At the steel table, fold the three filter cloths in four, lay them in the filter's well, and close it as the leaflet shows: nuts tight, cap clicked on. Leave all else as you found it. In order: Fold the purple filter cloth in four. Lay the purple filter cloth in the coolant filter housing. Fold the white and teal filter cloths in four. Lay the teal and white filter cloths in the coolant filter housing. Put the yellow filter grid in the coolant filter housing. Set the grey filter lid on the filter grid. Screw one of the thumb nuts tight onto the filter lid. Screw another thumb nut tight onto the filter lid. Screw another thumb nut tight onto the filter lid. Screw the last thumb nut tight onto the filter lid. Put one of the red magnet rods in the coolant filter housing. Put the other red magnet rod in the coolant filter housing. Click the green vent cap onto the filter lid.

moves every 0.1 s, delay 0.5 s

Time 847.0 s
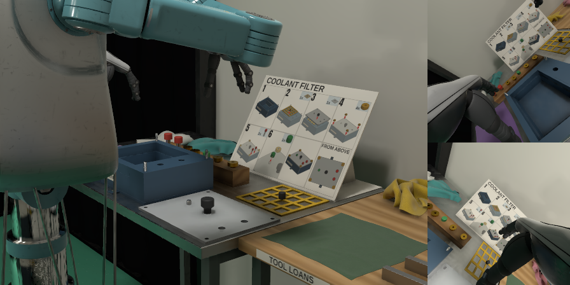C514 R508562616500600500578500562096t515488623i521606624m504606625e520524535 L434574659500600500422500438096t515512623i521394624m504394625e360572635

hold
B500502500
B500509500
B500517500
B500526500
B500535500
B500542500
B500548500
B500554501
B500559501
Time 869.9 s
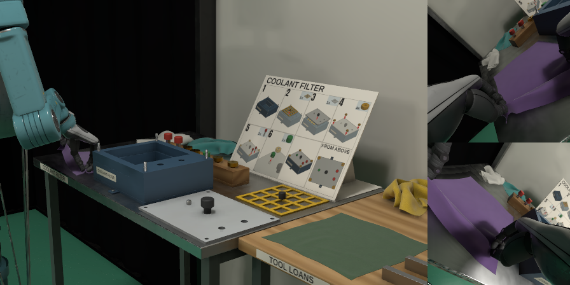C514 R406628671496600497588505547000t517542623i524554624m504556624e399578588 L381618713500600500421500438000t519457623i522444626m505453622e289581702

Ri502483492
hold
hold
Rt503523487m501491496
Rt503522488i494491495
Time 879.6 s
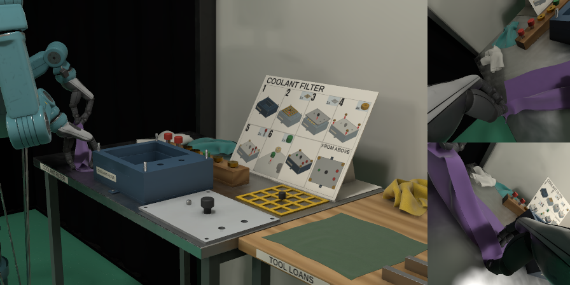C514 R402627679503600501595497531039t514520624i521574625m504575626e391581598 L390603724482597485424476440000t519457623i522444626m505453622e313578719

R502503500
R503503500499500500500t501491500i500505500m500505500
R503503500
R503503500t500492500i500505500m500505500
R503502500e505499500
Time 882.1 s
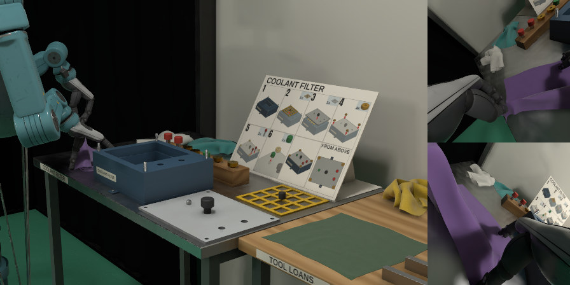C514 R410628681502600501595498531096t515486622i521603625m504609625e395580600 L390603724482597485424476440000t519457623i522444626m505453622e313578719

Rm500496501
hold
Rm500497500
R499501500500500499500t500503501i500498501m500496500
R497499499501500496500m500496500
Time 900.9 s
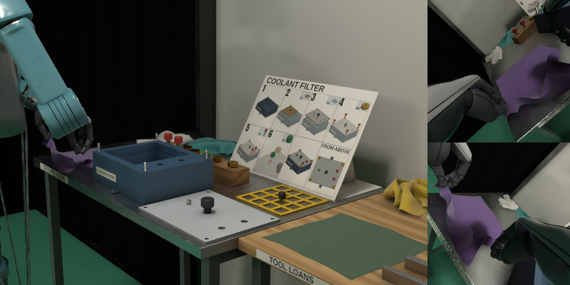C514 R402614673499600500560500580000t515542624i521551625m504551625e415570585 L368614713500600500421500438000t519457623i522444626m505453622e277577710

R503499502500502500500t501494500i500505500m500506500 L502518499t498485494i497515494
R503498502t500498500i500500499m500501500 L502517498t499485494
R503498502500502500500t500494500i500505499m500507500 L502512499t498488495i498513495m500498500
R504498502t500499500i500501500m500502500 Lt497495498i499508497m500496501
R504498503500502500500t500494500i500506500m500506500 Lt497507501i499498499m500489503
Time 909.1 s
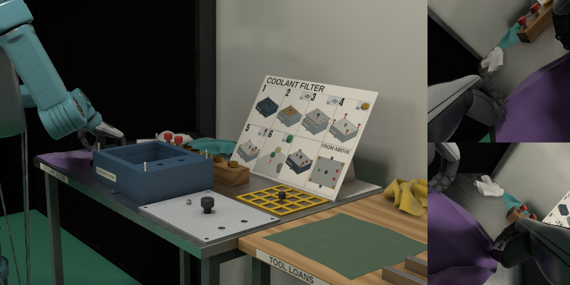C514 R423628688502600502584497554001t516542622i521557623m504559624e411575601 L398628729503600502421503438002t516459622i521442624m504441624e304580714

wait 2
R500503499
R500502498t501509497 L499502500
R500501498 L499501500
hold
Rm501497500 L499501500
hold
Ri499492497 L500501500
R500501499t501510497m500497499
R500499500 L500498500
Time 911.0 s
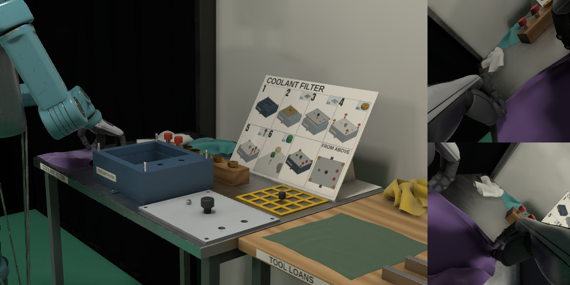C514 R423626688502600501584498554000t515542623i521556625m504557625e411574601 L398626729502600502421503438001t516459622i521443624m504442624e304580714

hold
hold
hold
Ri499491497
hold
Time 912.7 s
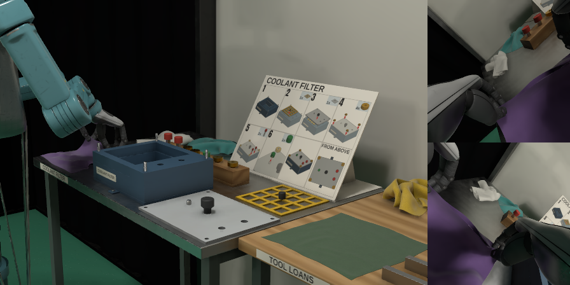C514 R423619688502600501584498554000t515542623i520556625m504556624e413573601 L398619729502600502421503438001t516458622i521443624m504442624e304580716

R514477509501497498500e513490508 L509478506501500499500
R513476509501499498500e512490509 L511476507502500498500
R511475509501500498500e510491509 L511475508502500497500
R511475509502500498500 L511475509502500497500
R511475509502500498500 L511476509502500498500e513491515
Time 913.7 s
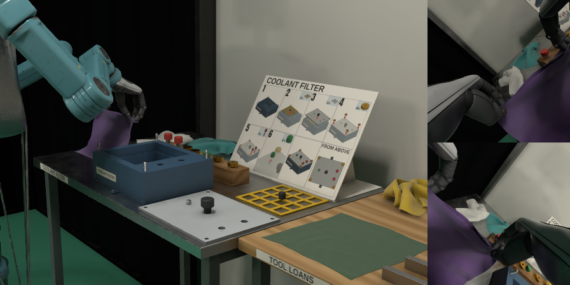C514 R438595698507600506578491562000t515542623i520556625m505556625e425565608 L408595736508600506422510438001t516458622i521443624m504442624e316576721

R509484507501500499500 L509484507
R509485507501500499500 L509485507501500499500
R509484507501500498500 L509485507501500499500e509490511
R508486506 L508485507501500498500e507487516
R505491504501500499500 L505491505e504491512
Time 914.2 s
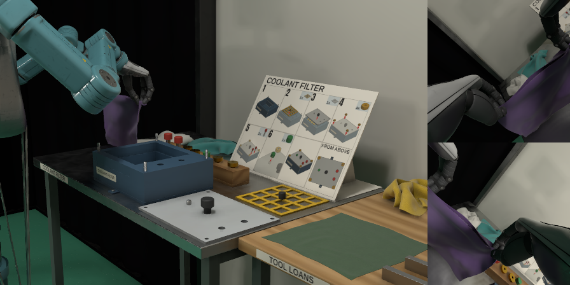C514 R444582702512599509578485561000t515542623i520556625m505556625e429561613 L414582741511599509422514439001t516458622i521443624m504442624e323571728

hold
hold
hold
R500500500
hold
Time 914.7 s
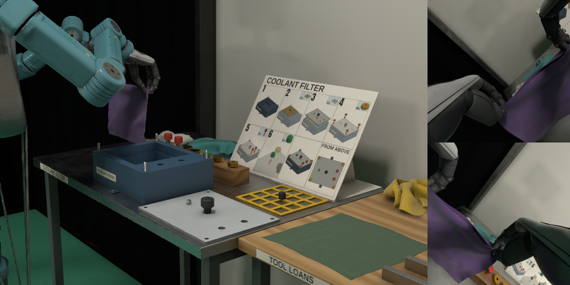C514 R448575706514599510577483561000t515542623i520556625m505556625e431557617 L418575744514598511423517439001t516458622i521443624m504442624e329566733

hold
hold
hold
hold
hold
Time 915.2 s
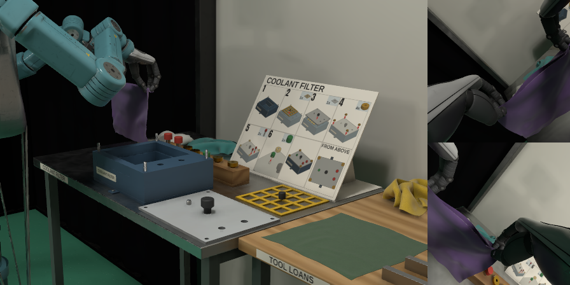C514 R449574706514598511577482561000t515542623i520556625m505556625e431557618 L418574744514598510423517439001t516458622i521443624m504442624e329566734

hold
hold
hold
hold
hold
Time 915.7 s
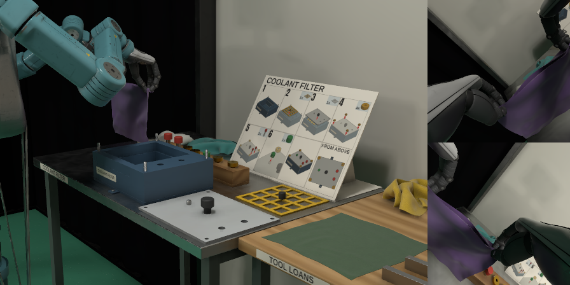C514 R449574706514598511577482561000t515542623i520556625m505556625e431557618 L418574744514598511423517439001t516458622i521443624m504442624e329566734

hold
hold
hold
hold
hold
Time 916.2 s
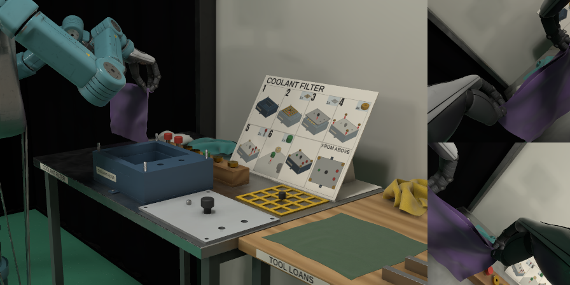C514 R449574706514598511577482561000t515542623i520556625m505556625e431557618 L418574744514598510423517439001t516458622i521443624m504442624e329566734

R500504500500500501500 L500504500500500501500
R500509500499500501500 L499509500
R499512499499500501500 L499511499499500501500
R498512498 L498511499
R494510495499500501500 L494510495499500501500
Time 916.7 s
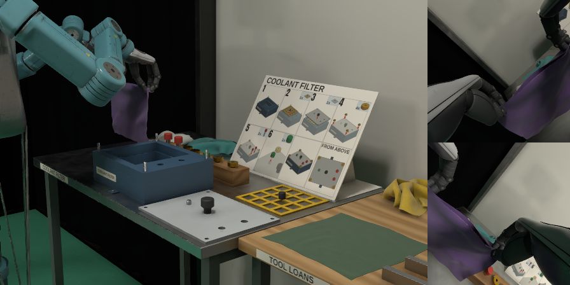C514 R449574706514598511577482561000t515542623i520556625m505556625e431557618 L418574744514598510423517439001t516458622i521443624m504442624e329566734

R490509492 L490510492
R488509490 L488509490500500501500
R487510490499500501500 L487509490500500501500
R487511491499500502500e497504492 L487511490499500501500
R487513491499500502500 L487514491498500502500
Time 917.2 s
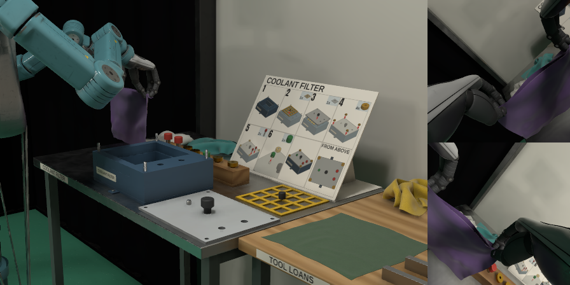C514 R448579706512599510577484561000t515542623i520556625m505556625e430558617 L418579744512599510422516439001t516458622i521443624m504442624e328567733

R488514490499500501500 L488514491
R488514490499500501500 L487514490499500502500
R487514490499500502500 L487514490
R487514490498500502500 L488514491499500502500
R488514490 L488514490
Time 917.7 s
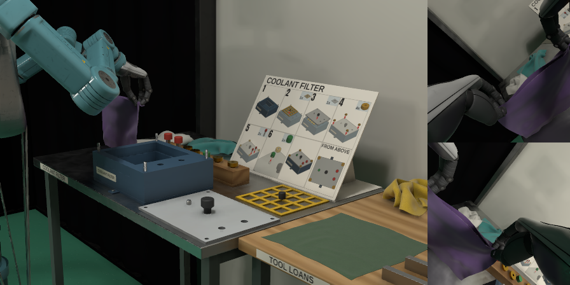C514 R442584701511599508578486562000t515542623i520556625m505556625e428562612 L412584739511599509422514439001t516458622i521443624m504442624e322570731

R488514491499500501500 L488514490499500501500
R487516490499500502500 L487515490499500501500
R487517490499500502500 L486517490498500502500
R486517490499500502500 L486517490e485503497
R486517490499500501500 L487517490499500502500
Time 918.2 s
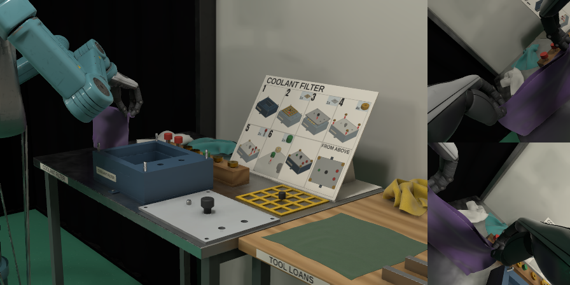C514 R434592695508600506578490562000t515542623i520556625m505556625e425565607 L404592733508600506422510438001t516458622i521443624m504442624e315573728

R486517490499500501500 L486517490
R486517489498500501500e495503490 L486518489499500501500
R487517489498500502500 L486517489499500501500
R488516490 L488516490499500502500
R492510494 L492510494
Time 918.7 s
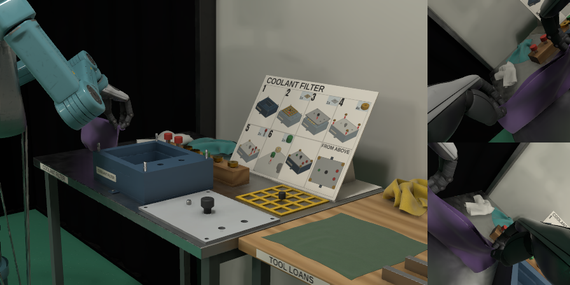C514 R427601690505600504578493562000t515542623i520556625m505556625e421568602 L397601728505600504422507438001t516458622i521443624m504442624e307576725

hold
R500501500
hold
hold
hold
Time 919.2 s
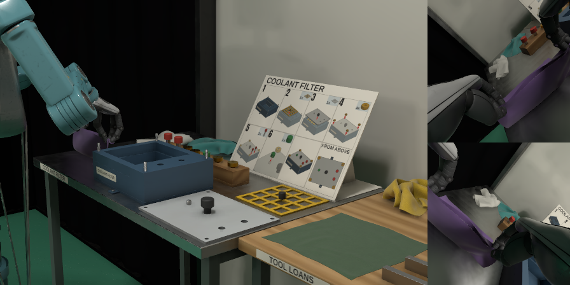C514 R421609684503600502578496562000t515542623i520556625m505556625e417571597 L391609722503600503422504438001t516458622i521443624m504442624e300577722

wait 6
R502505505 L502506505499500500500
R505511509499500501500 L505511509
R506513511 L506514512499500501500
R506513511500500501500 L506514511
R507514509500500501500 L507514509
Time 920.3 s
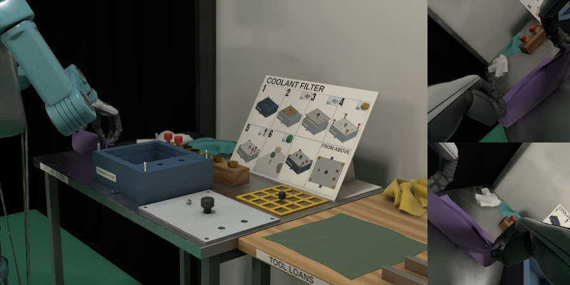C514 R420610684503600502578497562000t515542623i520556625m505556625e417571596 L390610722502600503422503438001t516458622i521443624m504442624e299578721

R509515508 L508514508499500501500
R510515507499500501500 L510514508
R509514507 L509514507
R507511505 L507512505
R504508503 L504509503500500500500
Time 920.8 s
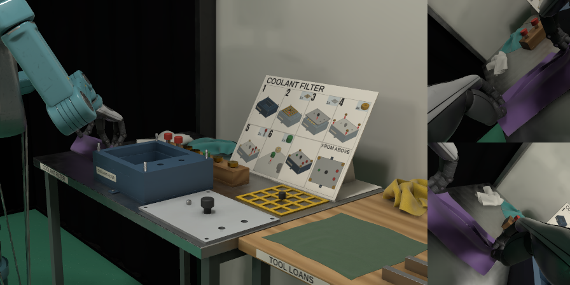C514 R423616689501600501578498562000t515542623i520556625m505556625e416571600 L393616727501600501421502438001t516458622i521443624m504442624e300577723

R503507503 L503507502
R503507502 L503506502
R502504501 L502504502
hold
R500500500
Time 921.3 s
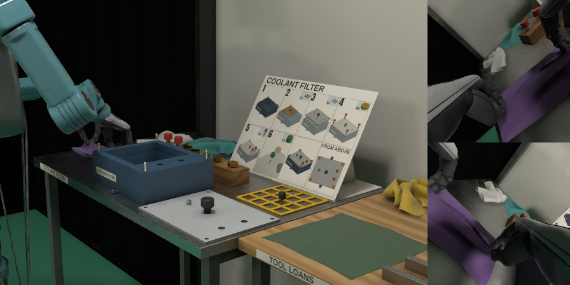C514 R427622692500600500578500562000t515542623i520556625m505556625e416572603 L397623730500600500421500438001t516458622i521443624m504442624e304577723

hold
R499500500 L499500500
R495500496 L496500497
R490500492e500501493 L493500495
R487499490 L492500493
R488499490 L492499494e494500501
R493500494t501508497i500493497m500498499
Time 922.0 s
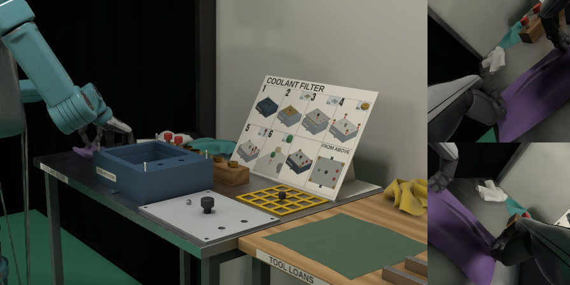C514 R428625693500600500578500562000t515542623i520556625m505556625e415572604 L398625731500600500421500438001t516458622i521443624m504442624e305577723

Rt500499500i500499499m500501500 Lt500493498i499505499
Rt500493501i501504500m500504500 L500501500t500496499i499503499m500501500
Rt500492501 Lt500498500i500502500
Rt500492501i500504501m499504501 L500500500t500499500m500500501
Ri500503501m500503501 Lt500500501i500501500
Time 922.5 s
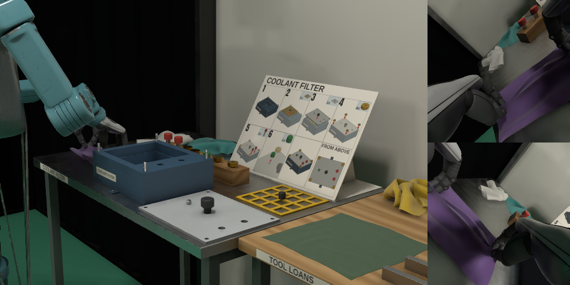C514 R423625689500600500578500562000t515542623i520556625m505556625e415573601 L395625728500600500421500438001t516458622i521443624m504442624e302577722

Rt500496500i500503500m500503500 Lt500502500i500499500m500499500
Rt500498500m500502500 Lt500506501i500497501m500497500
Lt500509501i500495501m500496500
hold
Lm500498501
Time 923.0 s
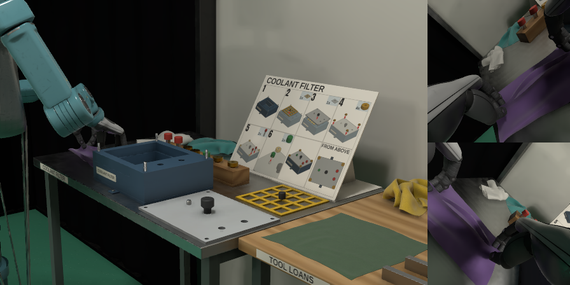C514 R422625689500600500578500562010t515534624i521559625m504559625e414573600 L394625728500600500421500438001t516459623i521443624m504442624e302577722

Rt500497500i500503500m500503500 Lt500504500i500497500m500498500
Lt500504500i500497500m500497500
Li500497500
L501500500
Rt500497500i500503500m500503500 Lt500503500i500497500m500497500
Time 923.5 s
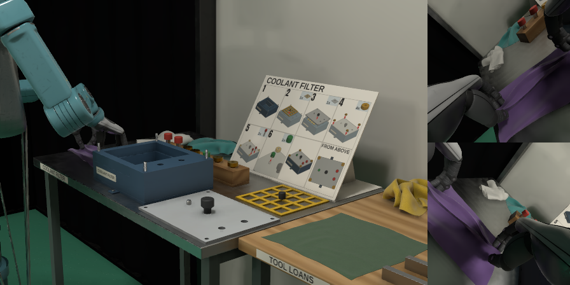C514 R422625689500600500578500562016t515531624i521562625m504562625e414573600 L394625728500600500421500438013t515467624i521439625m504438625e302577722

Rm500503500 Lt500503500i500497500m500497500
hold
hold
Rt500497500i500503500m500503500 Lt500503500i500497500m500497500
Rm500503500 Lt500503500
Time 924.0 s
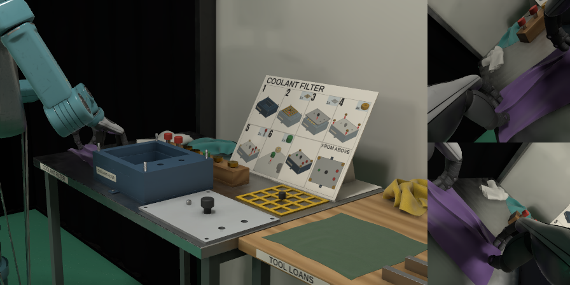C514 R422625689500600500578500562022t515528624i521565625m504565625e414573600 L394625728500600500421500438021t515471624i521435625m504435625e302577722

R501500501
L500500501
R500500500t501497500i500503500m500503500 Lt500503500i500497500m500497500
Rt501496500i500503500 Lt500504500
R500500500
hold
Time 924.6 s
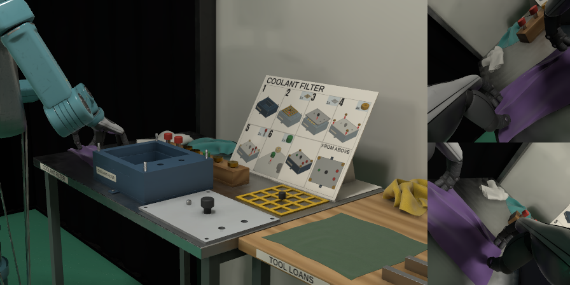C514 R422625689500600500578500562031t515524624i521570625m504570625e414573600 L395625728500600500421500438030t515476624i521430625m504430625e302577722

Rt500497500i500503500m500503500 Lt500503500i500497500m500497500
Li500497500m500497500
hold
hold
Rt500497500i500503500m500502500 Lt500503500i500498500m500497500
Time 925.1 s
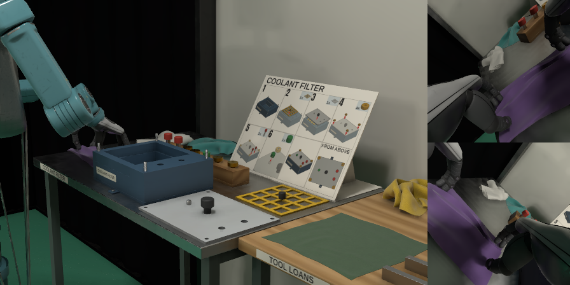C514 R423625689500600500578500562038t515520624i521573625m504573625e414573600 L395625728500600500421500438038t515480624i521427625m504427625e302577722

Rt500496500m500503500 Lt500504500i500497500m500497500
Rt500497500i500503500 L501500500
hold
R501500500t500498500i500502500m500502500 Li500498500m500498500
hold
R500498500 L500499500m500499500
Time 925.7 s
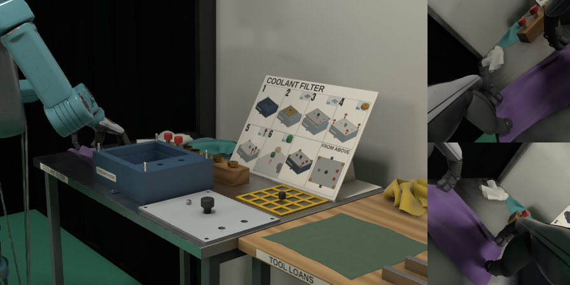C514 R423625689500600500578500562044t515517624i521576625m504577625e414573601 L395625728500600500421500438044t515483624i521423625m504423625e302577722

R500491500 L499491500
R501483499 L499482501
R501478498 L500478501
R501478499 L500478501
R501478499 L499478501
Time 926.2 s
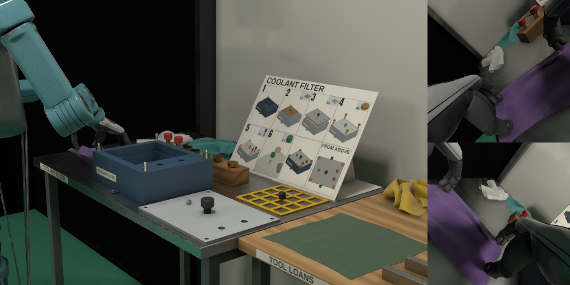C514 R423625689500600500578500562052t515513624i521580625m504580625e415573601 L395625728500600500421500438051t515486624i521420625m504420625e302577722

R501480499 L499479501
R501487499 L499487501
hold
hold
hold
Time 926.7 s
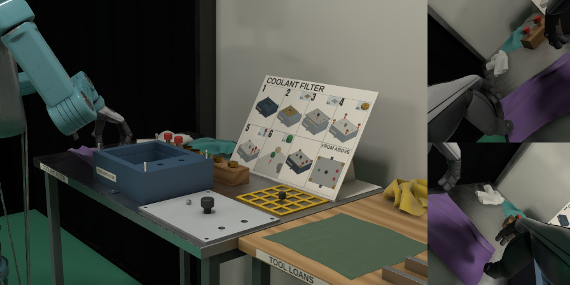C514 R423615688500600500578500562052t515513624i521580625m504580625e416571600 L394615729500600500421500438051t515486624i521420625m504420625e303577724

R499504501500501500500t500503500i500499500m500499500 L501504499t501498500i500501500
R499507502500502500500t500507500i500496500m500498500 L501507497t501494500i500504500m500502500
R499509502500503500500t500504500m500496500e498501503 L500509496t500496500m500504500
R499509502t500504500m500498500 L500509496t500496500m500502500
R499509502500502500500t500501500m500498500 L500509497t500500501i500502500m500501500
R498509501500502500500t500504500i500496500m500495500 L501509497t500497500i500505500m500505500
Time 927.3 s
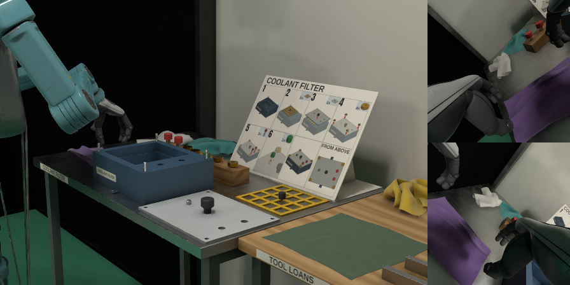C514 R424611688500600500578500562052t515513624i521580625m504581625e418571601 L394611729500600500421500438051t515486624i521420625m504420625e303576725

R498509502500503500500i500496500 L501509497t500497500
R499509502500503500500t500504500i500495500m500495500 L500509496t500496500i500505500
R499509502500502500500t500504500i500496500m500495500 L500509496t500496500i500504500m500505500
R499508501500502500500t500502500i500499500m500499500 L500508497t500499500i500501500m500501500
R499505501t500507499i500496499m500497499 L500505499t500494499i500505499m500502500
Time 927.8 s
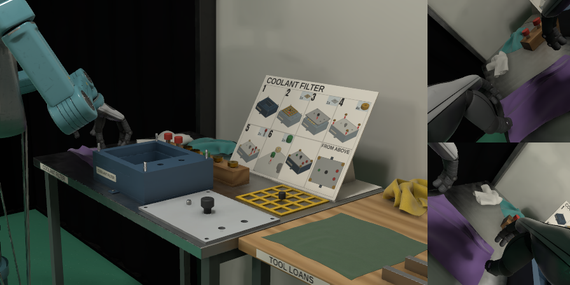C514 R423615689500600500581500559044t515518624i521577625m504577625e416572602 L394615728500600500421500438043t515481624i521424625m504422625e303577723

Rt500499500i499500500m500499500 Lt499500500i500501500
Rt500505499i500497499m500497499 Lt500495499i500504499m500502499
Rt500498501i500500501m500500501 L500500500t500501500i500498500m500501500
R500501500t500502500i500499500m500499500 L500501500
R501504500t500507499i500497500m500498500 L501505499t500502501i500498501
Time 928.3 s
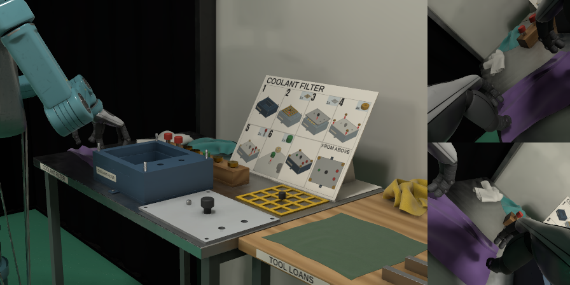C514 R422619690500600500583500556033t515523624i521571625m504571625e413573603 L395619726500600500421500438033t515477624i521430625m504429625e303578721

R501509501501500499500t500499500i500501500m500501500 L501509499
R502511501i500501500m500501500 L501511499501500499500e499500500
R502511501 L501510499
R501509501 L501509500
R500507501 L501507499
R500506500 L500506499
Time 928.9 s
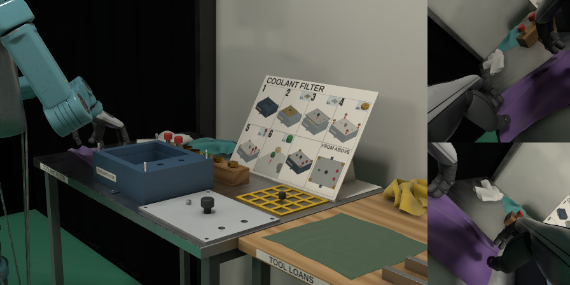C514 R422621690500600500584500555026t515527624i521568625m504568625e413573604 L395621726500600500421500438030t515475624i521431625m504430625e303578721

R500506500 L500506500
R500504500
hold
hold
Rt500497500i500502500m500502500 Lt500502500i500496500m500497501
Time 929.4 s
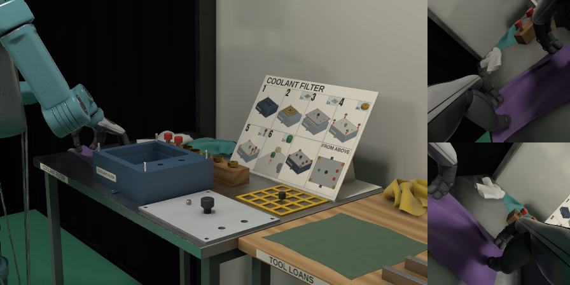C514 R423626691501600501584499555029t515525624i521569625m504569625e412574604 L395626725501600501421501438030t515476625i521431626m504430625e303578720

Ri500502501m500503501 Lt500503500
Ri500502501 Li500495500
Rt501497501i500502501 Lt500503500m500497500
Rt501495501i500504500m500504500 Lt501505500i500495500m500495500
Rm500505500 L501503501
R499502499t501493500i500506500m501506500 L502502502t501507500i500494500m500494500
Rm501505500 L502502502t501507500m500495500
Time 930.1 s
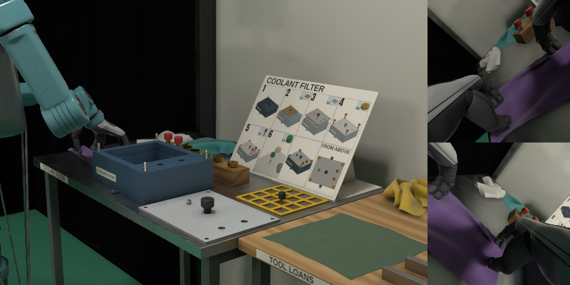C514 R423627691501600501584499555030t515524624i521570625m504569625e411574604 L395627725501600501421502438031t515476625i521430625m504430625e303578720

Rt500492500i500505500m500505500 Lt501508500i500494500m500493500
Rt500493500i500504500m500504500 L501502501t500507500i500497500
Rt500493500i500505500m500504500 L502502501t500508500m501494500
R499502499t500494500i500504500 L502502501t500507500
Rt500493500i500505500m500504500 L502502501t500508500i500498500m501494500
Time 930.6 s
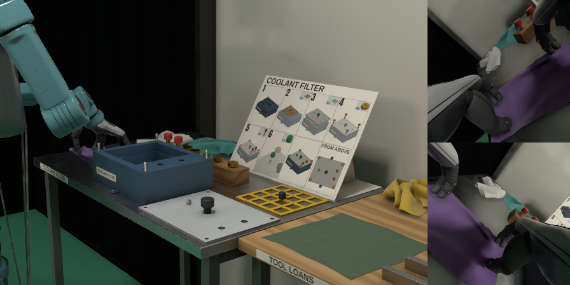C514 R423627691501600501584499555039t515521624i521574625m504575625e411574604 L396627726501600501421502438043t515481624i521423625m504424625e303578720

L501502502t500506500m500499500
Rt500493501i500504500m500504501 L501502502t500507499i500497500m499499500
Rm499503501 L502502502t500505500m499501500
R499502499t500494501i500504500m499504501 L502502502t500506500i500496500m499499500
Rt500496500i500501500
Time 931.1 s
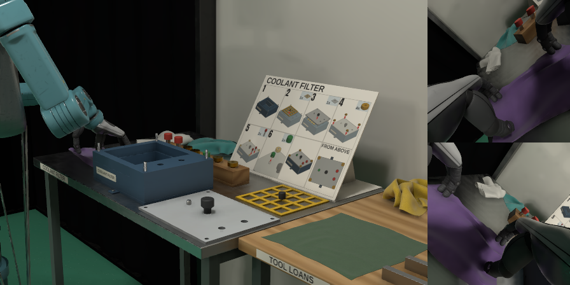C514 R423627691501600501584499555050t515515624i521579625m505579625e411574604 L397627726501600501421501438055t515489624i521419625m505417625e304578720

Rt500495499m500504500 L501502501t501505500i500496500m500496500
R499503499t500501500i500497500m500499500 L502502502t501503500i500497500
Rt501508500i500494500m500496500
Rt501515499i500490499m500494499 Lt501500500m500497501
Rm500494499 Lt500498500
